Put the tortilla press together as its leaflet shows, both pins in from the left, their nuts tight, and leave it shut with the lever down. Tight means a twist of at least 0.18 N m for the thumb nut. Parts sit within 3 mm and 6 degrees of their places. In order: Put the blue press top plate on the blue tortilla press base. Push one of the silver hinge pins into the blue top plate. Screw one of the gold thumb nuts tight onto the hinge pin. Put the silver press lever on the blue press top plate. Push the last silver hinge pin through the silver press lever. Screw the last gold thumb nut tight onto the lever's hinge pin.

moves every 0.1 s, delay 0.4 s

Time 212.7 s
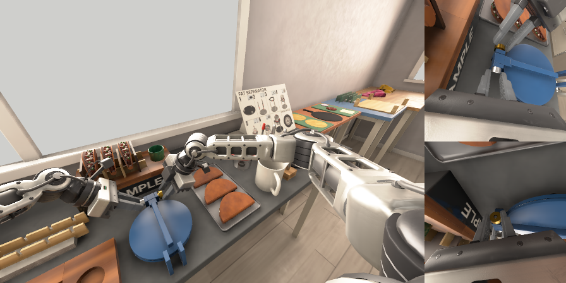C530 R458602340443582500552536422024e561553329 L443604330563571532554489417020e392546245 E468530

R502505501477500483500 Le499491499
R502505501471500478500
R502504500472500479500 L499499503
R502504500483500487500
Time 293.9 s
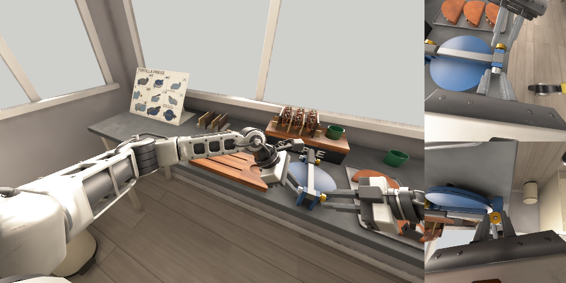C534 R578596317436564541453510412024e616564225 L563596325574566490456536417020e449562322 E524534

R499501500498501501500 L500500502503500499506
R500501501517501491500 L500502499484501509500
R500502502528500485500 L499502500473500515500e514470516
R500501502532500483500 L498502500469500517500e518482509
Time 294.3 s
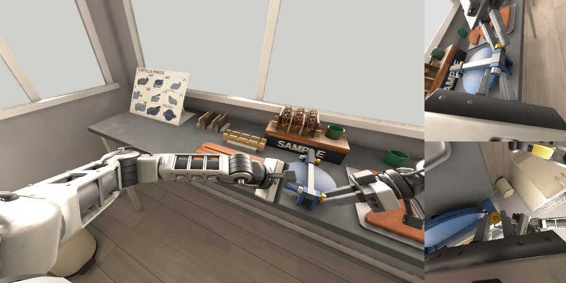C534 R577596316420559511458457420024e611563240 L564596326588545514470577444026e442572316 E524534

R501502502537500481500 L498502499464500519500
R501502503543500477500 L498502497457500523500
R501501502544500476500 L499499496456500523500
R500500502539500479500 L499498495460501520500
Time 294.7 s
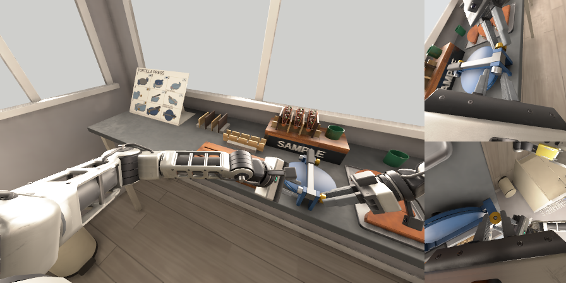C534 R577596317429564527453485413024e616564227 L563597326581558503461557427026e448564321 E524534

R500500502534499481500 L499499496465501518500
R500499501529499484500 L500499498472500515500
R500499501524500487500 L500499499477500513488
R500500501511500494500 L499501499490500506500
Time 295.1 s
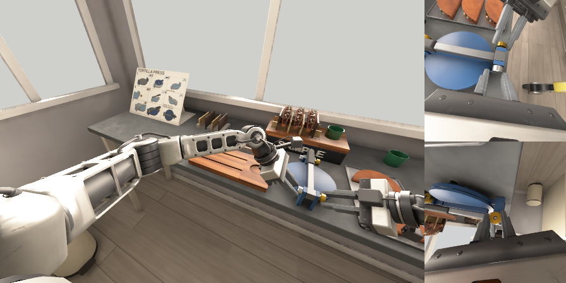C534 R578596317449555566459552425024e618566208 L563597325560571462453492412026e464559321 E524534

R500500501493500504500 L500501500507499497500
R499501501480500510500 L500502502520499490500
R499502501472500515500 L501502502528500486500
R499502500467501518500 L501502502532500483500
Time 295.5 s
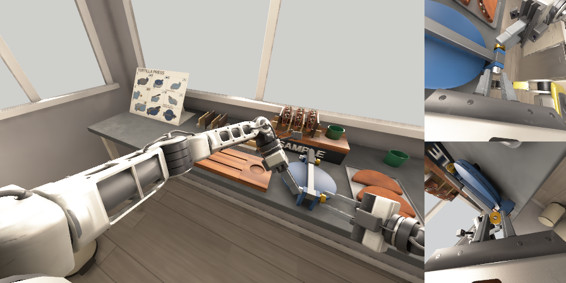C534 R578596317459535584474584452024e617568201 L563596324545561435458450424020e480556317 E524534

R499503499460501522500 L501502503537501480500
R499503499454501525500 L501502504543501478500e457511501
R498502499455500524500 L501501504542501478500e464512498
R498501499461500520500 L501501504536501481500e473511496
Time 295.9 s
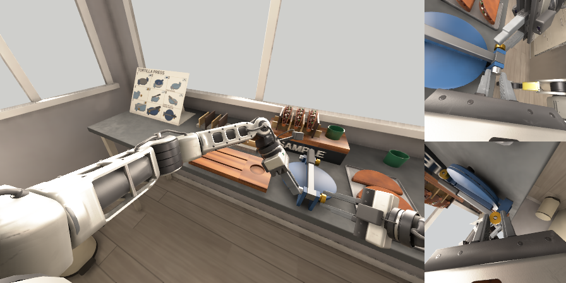C534 R578596318451552570463561430024e618566210 L563596325557571457454484413020e462559322 E524534

R498501499465501517500 L501500502532501483500e481521490
R498501499469501516500 L501499502529501485500
R499500499476500512500 L501499502521501489515
R499501500496500501500 L500500501502501499506
